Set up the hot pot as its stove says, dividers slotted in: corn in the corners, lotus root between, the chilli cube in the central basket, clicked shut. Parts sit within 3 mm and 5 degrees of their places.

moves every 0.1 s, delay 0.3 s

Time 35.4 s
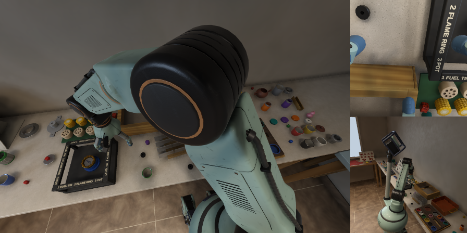C555 R439634320495600500404496528108t500438647i553531647m447531647e506526283 E490555

R549500526501496502500
R548500526501495502500
R548500526501495502500
R548500526500495502500
R549500525500495502500
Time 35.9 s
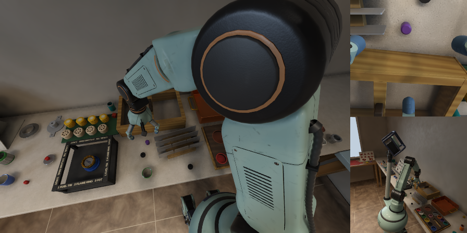C555 R466634334491600501402491520108t500438647i553531647m447531647e522520285 E490555

R548500526501495502500
R548499526501495502500
R548500526500495502500
R549501526500495502500
R548501526500495502500
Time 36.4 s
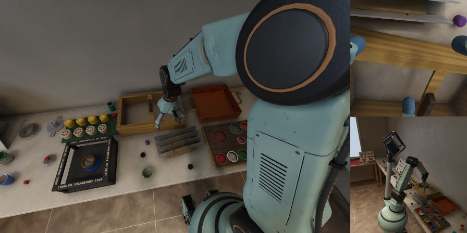C555 R493634348486599501402486510108t500438647i553531647m447531647e533518288 E490555

R548501526501496502500
R548502526501496502500
R548502526500495502500
R548503525500495502500
R549504526500496502500
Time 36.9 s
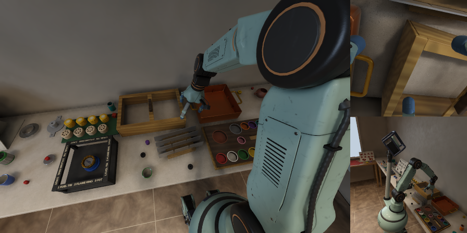C555 R520634362481598500402481501108t500438647i553531647m447531647e543520294 E490555

R549504526500496502500
R548505526500496501500
R548505526500497501500
R548505526500497501500
R549505526501497501500
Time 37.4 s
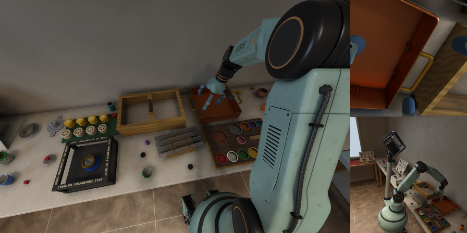C555 R547636376477597497403476492108t500438647i553531647m447531647e553527305 E490555

R548505526501497501500
R546504525500498501500
R543504523500498501500
R534504518
R523503512
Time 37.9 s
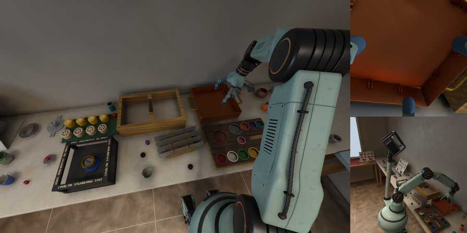C555 R573638390474597496404474486108t500438647i553531647m447531647e567541317 E490555

R511501506
hold
hold
hold
R501509499500499501500
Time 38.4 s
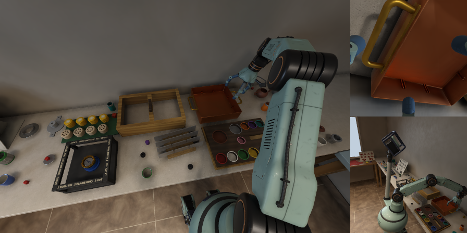C555 R589640398473596495405473485108t500438647i553531647m447531647e576554324 E490555

R501518498
R501521498
R500518498
R500515499
R500511500
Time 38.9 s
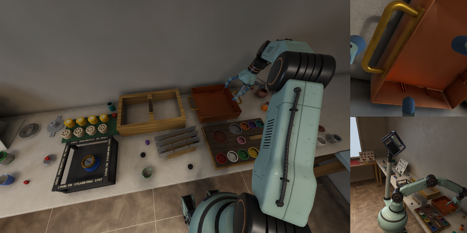C555 R590644397473596495405472484108t500438647i553531647m447531647e576555324 E490555

R500506500
hold
hold
R500503500t500505500i496498500m504498500
R500506500
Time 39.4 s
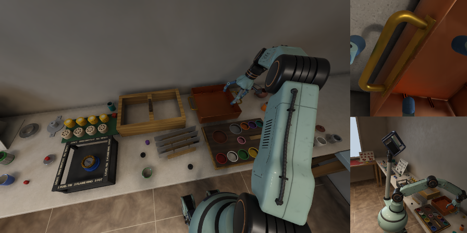C555 R590651397473596495405472484108t500438647i553531647m447531647e577558325 E490555

R500509500i496498500
R500510500i496497500m504498500
R500511500t500501500i496497500m504498500
R500511500t500502500i496497500m504498500
R500511500t500503500i496498500m504498500
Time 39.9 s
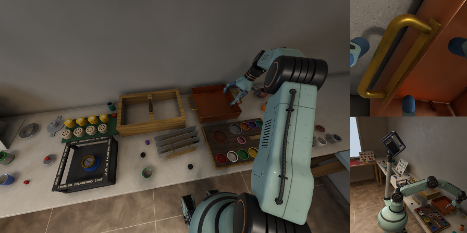C555 R590654397473596495405472484099t500443647i550529647m450529647e577559326 E490555

R500510500t500503500i496498500m504498500
R500508500t500503500i496498500m504497500
R500507500t500503500i496498500m504497500
R500505500t500503500i496498500m504497500
R500504500t500503500i496498500m504498500
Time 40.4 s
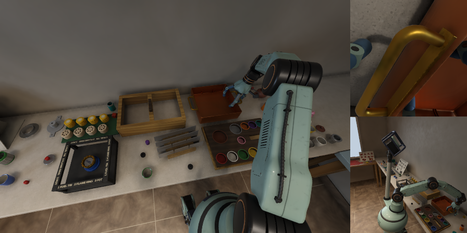C555 R590659397473596495405472484088t500446647i544525647m456526647e578562327 E490555

R500503500t500504500i496497500m504498500
R500502500t500505500i496497500m504498500
Ri496497500m505498500
Rt500505500i495498500m505497500
Rt500505500i495498500m505497500
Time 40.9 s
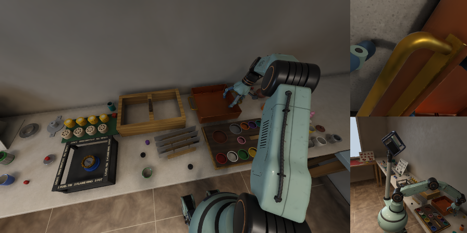C555 R590662397473596495405472484077t500450647i539522647m461522647e578563328 E490555

Rt500505500i495498500m505497500
Rt500506500i495497500m505497500
Rt500506500i495497500m505497500
Rt500506500i495497500m505497500
Rt500506500i495497500m505497500
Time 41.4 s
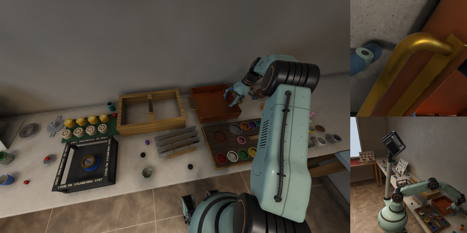C555 R590662397473596495405472484062t500458647i532519647m468519647e578564328 E490555

Rt500506500i495497500m505497500
Rt500506500i495497500m505497500
Rt500506500i495497500m505497500
Rt500506500i495497500m505497500
Rt500506500i495497500m505497500
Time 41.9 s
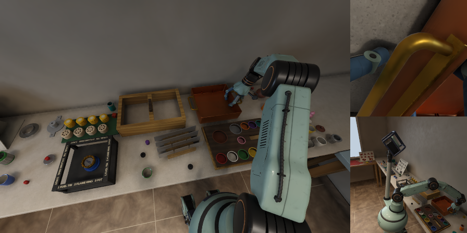C555 R590662397473596495405472484045t500467647i525515647m475515647e578564328 E490555

Rt500506500i495497500m505497500
Rt500506500i495497500m505497500
Rt500506500i495497500m505497500
Rt500506500i495497500m505497500
Rt500506500i495497500m505497500
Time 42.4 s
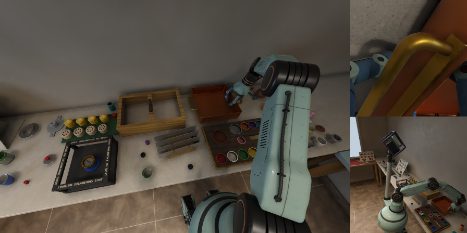C555 R590662397473596495405472484028t500476647i518511647m482510647e578564328 E490555

Rt500506500i495497500m505497500
Rt500506499i495497499m505497499
Rt500506499i495497499m505497499
Rt500502500i495497500m505497500
Rm504497500
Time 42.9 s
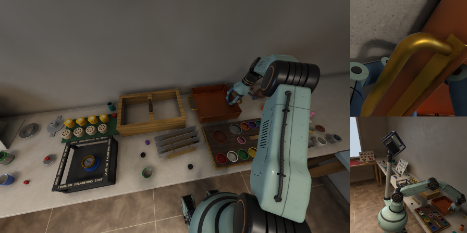C555 R590662397473596495405472484011t500485647i511507647m489506647e578564328 E490555

Ri495497500m501499500
Rt500515492i485491489m515491489
Rt500527483i472483474m529483474
Rt500534474i465479460m537479460
Ri466480463m536480462
Rt500532476
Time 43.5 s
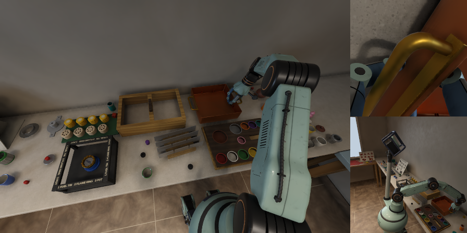C555 R590662397473596495405473484002t500488647i506504647m493504647e578563328 E490555

R500496500500500503500
R500493500500500506500t500531477
R500490500499500507500
R501488500499500507500m535480463
R501487500499500507500i467481465m535481464
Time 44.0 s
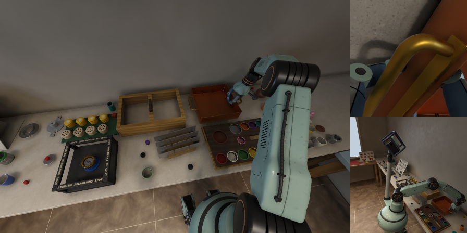C555 R590662397472596495406471484000t500490646i504503645m495503645e578564328 E490555

R501486499499500507500
R501478499
R501473499
R500471499499500506500
R500469499i466481463m535481463
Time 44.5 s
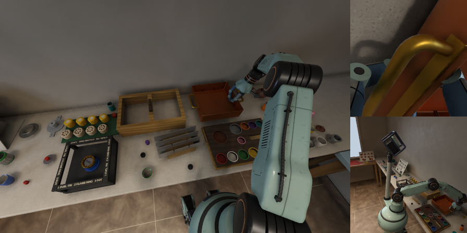C555 R590657397467594494407466484000t500488646i504502645m495502645e579564327 E490555

R500467499
R500467499
R500470499
R500474499
R500479499
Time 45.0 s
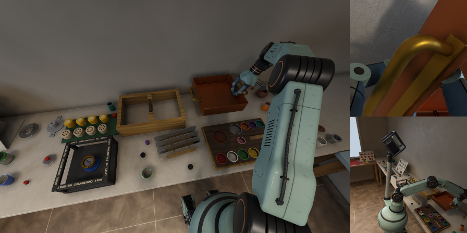C555 R590642397466594494408466484000t500488646i504502645m495502645e579558324 E490555

R500484498
R501490498
hold
R500497499
hold
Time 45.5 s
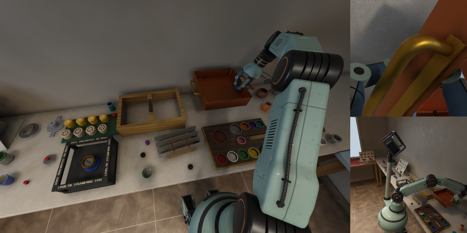C555 R590632397466594494408466484000t500488646i504502645m495502645e578554323 E490555

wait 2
R500497498
hold
R499497498
hold
R500496498
hold
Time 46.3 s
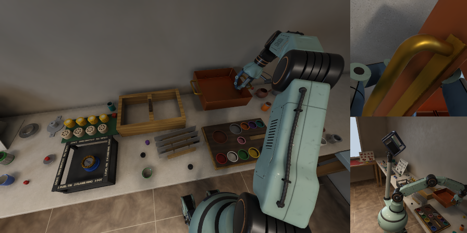C555 R590632397466594494408465484000t500488646i504502645m495502645e578554322 E490555

R499496497
R495497496
R489496493
R485496490
R481495487499500506500
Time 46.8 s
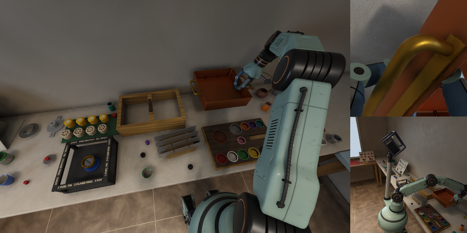C555 R589632396466594494408465484000t500488646i504502645m495502645e578553322 E490555

R477495485
R473495483
R470495481
R468495480
R468495480
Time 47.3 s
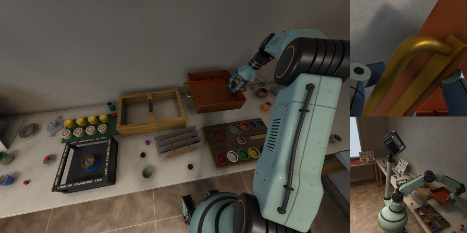C555 R579631390465593494408464484000t500488646i504502645m495502645e573545318 E490555

R469495481
R469494481
R469494480
R468495480498500504500
R468495481
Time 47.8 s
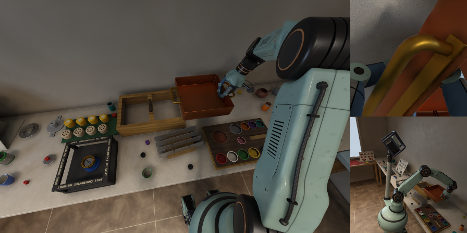C555 R561631381465593495408464484000t500488646i504502645m495502645e564533310 E490555

R469495481
R469495480
R469494480
R469494481499500504500
R469495481
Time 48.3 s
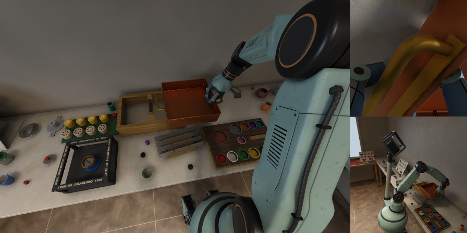C555 R543630370466594494408465484000t500488646i504502645m495502645e555525302 E490555

R469495481
R469495481
R469495481
R469495481499500504500
R469494481
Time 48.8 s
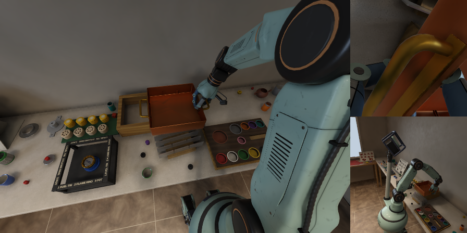C555 R526629360466594494407466484000t500488646i504502645m495502645e549519294 E490555

R469495480
R469495480t500534475i467481464
R470495481499500504500
R469495481
R469495481
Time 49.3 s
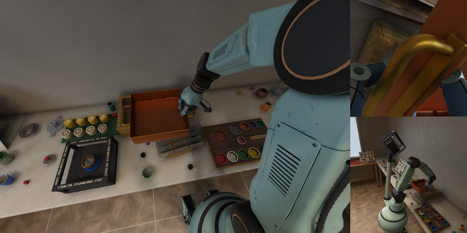C555 R508628350467594495407467484000t500488646i504502645m495502645e543516287 E490555

R469496481
R469496481
R469496482499500504500
R469497481
R469497481
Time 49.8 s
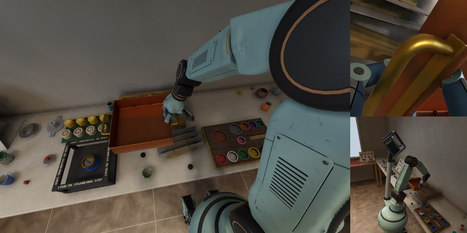C555 R490628340468595495407467484000t500488646i504502645m495502645e539514282 E490555

R469497481
R469497481
R469498481
R469498481499499504500
R469498481
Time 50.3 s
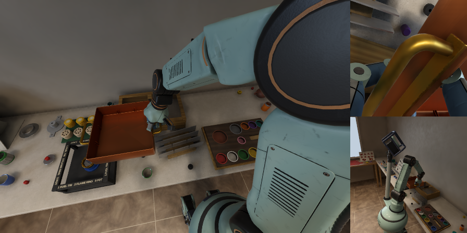C555 R472629330469595495407468485000t500488646i504502645m495502645e534514280 E490555

R468498481499500505500
R469498481
R469498481
R469498481
R469499481
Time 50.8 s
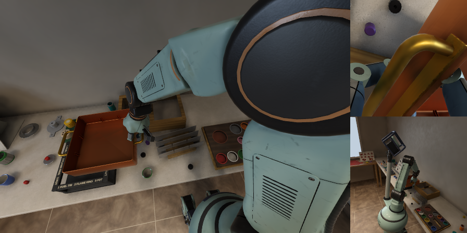C555 R455630320469595495406469484000t500488646i504502645m495502645e526516279 E490555

R471498482
R474497484
R478497486499500504500
R483497489
R487497491
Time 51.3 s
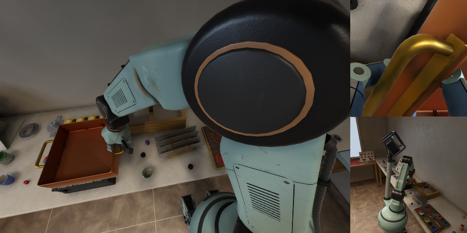C555 R438632310469595495406469484000t500488646i504502645m495502645e517518279 E490555

R492496494
hold
R500495499499500506500
hold
R501495499499500506500
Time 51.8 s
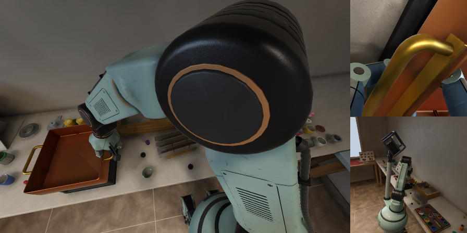C555 R430632306470595495406470485000t500488646i504502645m495502645e512521278 E490555

hold
hold
R500499500499499506500
R500503500
R500505499
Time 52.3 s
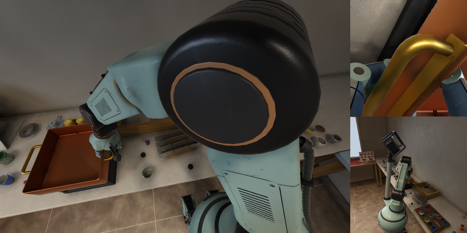C555 R430632306469595495406468485000t500488646i504502645m495502645e512520278 E490555

R500506499498500505500
R500505499
R501503499
R501501499
R501501499
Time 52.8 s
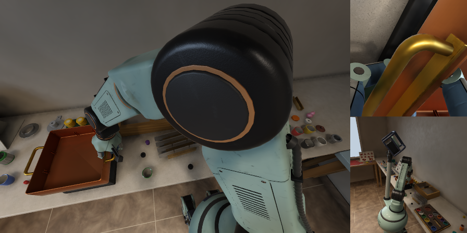C555 R430636306467594494407467484000t500488646i504502645m495502645e511522279 E490555

R500501499
R500501499
R500501499
R500500499
R501498499500499504500
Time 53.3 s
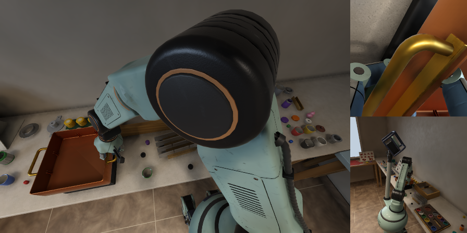C555 R430640306467594494407467484000t500488646i504502645m495502645e509523280 E490555

R501496499500499502500
R501495499
R501496499499500502500
Ri467480465
hold
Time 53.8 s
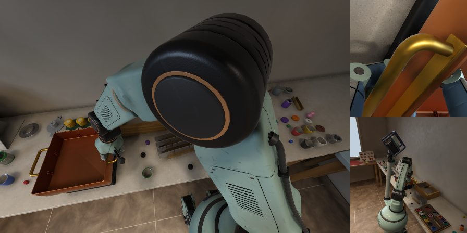C555 R430641306469595494407468484000t500488646i504502645m495502645e508524281 E490555

R500500499501500499500t500527483i473484475m529484474
Rt500510495i490494493m511494493
Rt500499500i501500500m499500500
Rt500497500i503501500m497501500
Rt500495500i504502500m496502500
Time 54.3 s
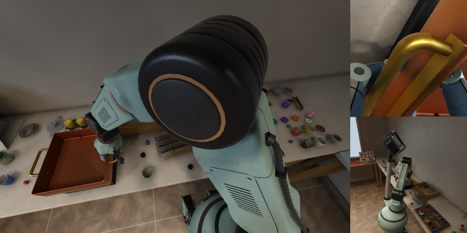C555 R430642306472596495406471483000t500488646i504502645m495502645e507524281 E490555

Rt500483499i516509500m485509500
Rt500471499i530517500m471517500
Rt500465500i535520501m466521501
Rt500465500i535521500m465521500
Rt500479500i523514500m477514500
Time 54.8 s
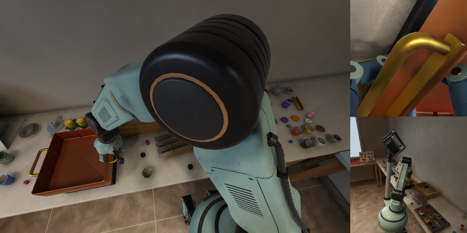C555 R430641306470595495406470484021t500476646i514508646m486507646e507524280 E490555

Rt500490500
hold
hold
hold
hold
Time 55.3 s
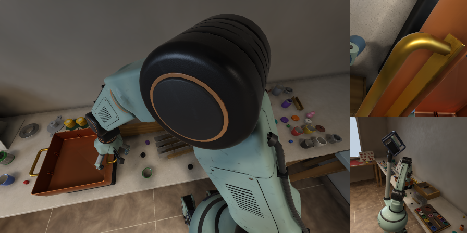C555 R430641306470595495406470484107t500438647i553531647m447531647e507524280 E490555

hold
hold
hold
R500499500
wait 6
R500499500
hold
R500499500
R500499500
hold
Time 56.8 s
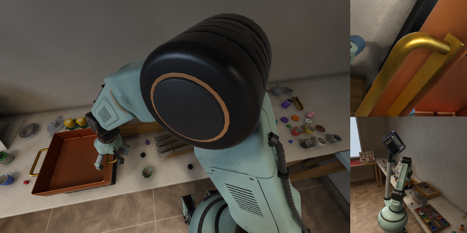C555 R430641306470595495406470484108t500438647i553531647m447531647e508524280 E490555

R500499500
R500498500
R500497500
hold
R500498500
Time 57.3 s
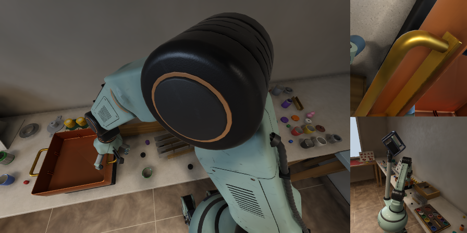C555 R430640306470595495406470484108t500438647i553531647m447531647e508524280 E490555

R500498500
R500498500
R500497500
R500497500
R499497500
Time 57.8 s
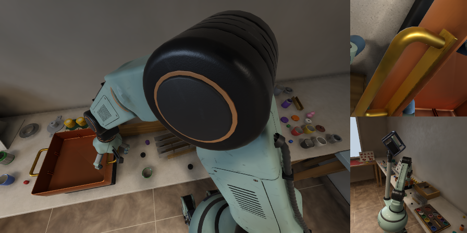C555 R430639306470595495406470484108t500438647i553531647m447531647e508523280 E490555

R499497500
R500497500
R500497500
R500497500
R500496500
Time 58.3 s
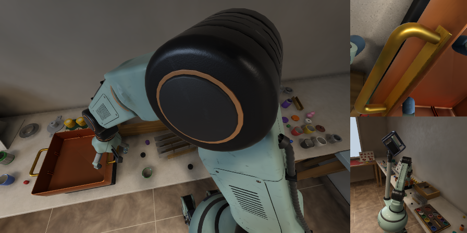C555 R430637306470595495406470484108t500438647i553531647m447531647e509523280 E490555

R500496500
R500497500
R500498500
R500498500
R500498500
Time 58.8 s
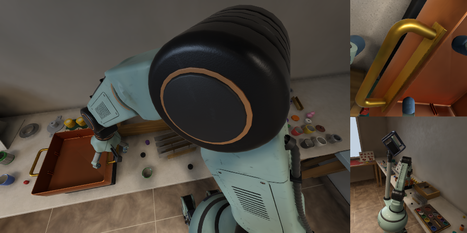C555 R430635306470595495406470483108t500438647i553531647m447531647e510522279 E490555

hold
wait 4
R501500501
R501500502
hold
hold
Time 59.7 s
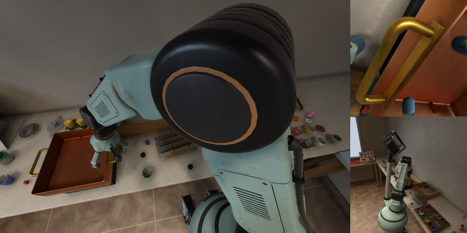C555 R430634306470595495406470483108t500438647i553531647m447531647e510522279 E490555

hold
R500492500
R500482500
R501473500
R500468500
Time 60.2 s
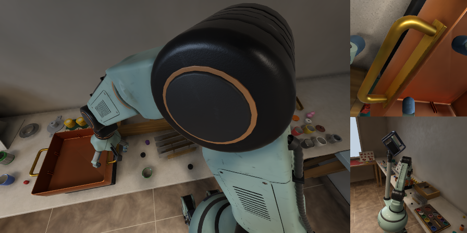C555 R431634306470595495406470484108t500438647i553531647m447531647e511522279 E490555

R499472500
R500480500
R500490500
R500497500
hold
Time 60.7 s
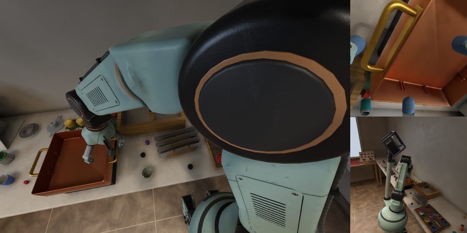C555 R430620306470595495406470484108t500438647i553531647m446531647e516518276 E490555

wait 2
R500500500 B500502500
B499505500
B498508500
B498510500
B497512500
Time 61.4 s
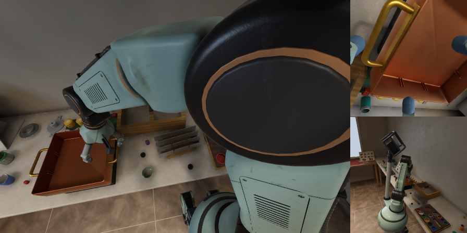C555 R430618306470595495406470484108t500438647i553531647m446531647e517517275 E490555

B497515500
B496518500
B496520500
B495522500
B495523500
